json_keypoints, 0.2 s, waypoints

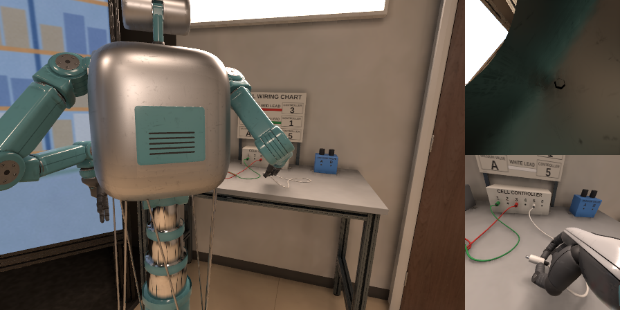R 175 -508 886, 51 24 -83, 42 -91 0, 2, tips 18 35 106, 18 58 108, 7 45 63. L 94 195 843, -63 -8 -77, -78 6 63, 96, tips 15 12 123, 21 -106 124, 4 -106 125. Base. Camera -816 120 1228, 89 -40 -20, -40 -92 3
{"right": {"points": [114.1, -536.6, 985.3, 170.6, -498.6, 885.9, 179.7, -518.3, 886.0], "thumb": [18.0, 34.6, 106.1], "index": [18.5, 57.9, 107.5], "middle": [6.6, 44.6, 62.7]}, "left": {"points": [170.1, 204.3, 936.1, 49.4, 198.9, 879.8, 139.4, 191.4, 807.1], "thumb": [15.2, 12.0, 123.1], "index": [21.2, -105.7, 124.2], "middle": [4.1, -106.2, 125.3]}, "base": [0.0, 0.0, 0.000]}

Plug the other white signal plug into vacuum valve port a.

{"right": {"points": [113.9, -536.6, 985.3, 170.8, -499.3, 885.9, 179.2, -517.5, 886.0], "thumb": [18.4, 44.1, 101.0], "index": [20.0, 48.0, 102.5], "middle": [6.6, 44.7, 62.6]}, "left": {"points": [169.9, 204.3, 936.2, 49.2, 198.9, 879.8, 139.3, 191.4, 807.1]}, "base": [-35.4, -40.2, 0.001]}
